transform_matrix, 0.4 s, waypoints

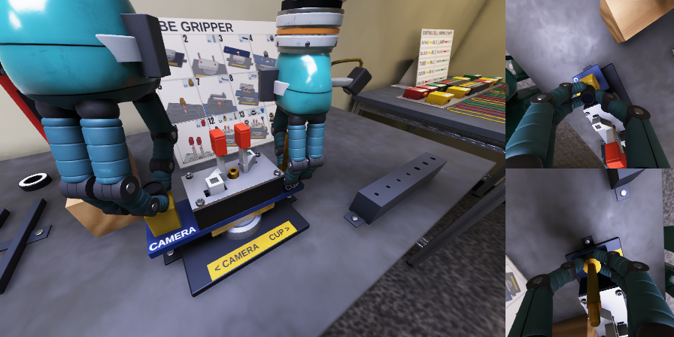R 404 -53 78, -1 -1 -100, -97 -23 1, 15, tips 0 -16 144, 12 13 145, -12 19 146. L 319 99 114, -7 0 -100, 100 -6 -7, 10, tips 0 14 145, 12 -13 145, -12 -13 145. Base. Head 0 38. Camera 195 -1 237, 79 0 -61, 0 -100 0
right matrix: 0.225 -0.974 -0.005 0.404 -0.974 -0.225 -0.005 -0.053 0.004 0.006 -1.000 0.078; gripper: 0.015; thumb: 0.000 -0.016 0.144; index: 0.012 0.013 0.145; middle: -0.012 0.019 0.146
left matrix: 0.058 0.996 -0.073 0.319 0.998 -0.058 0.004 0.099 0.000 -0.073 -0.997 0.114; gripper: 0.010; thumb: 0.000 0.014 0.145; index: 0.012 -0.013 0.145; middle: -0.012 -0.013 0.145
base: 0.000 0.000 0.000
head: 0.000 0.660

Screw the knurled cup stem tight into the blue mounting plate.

right matrix: 0.222 -0.975 -0.004 0.403 -0.975 -0.222 0.000 -0.050 -0.001 0.004 -1.000 0.079; gripper: 0.011; thumb: 0.000 -0.017 0.144; index: 0.012 0.014 0.145; middle: -0.012 0.021 0.146
left matrix: 0.058 0.996 -0.073 0.319 0.998 -0.058 0.002 0.099 -0.002 -0.073 -0.997 0.113; gripper: 0.000; thumb: 0.000 -0.011 0.131; index: 0.012 0.011 0.133; middle: -0.012 0.008 0.135
head: 0.002 0.660
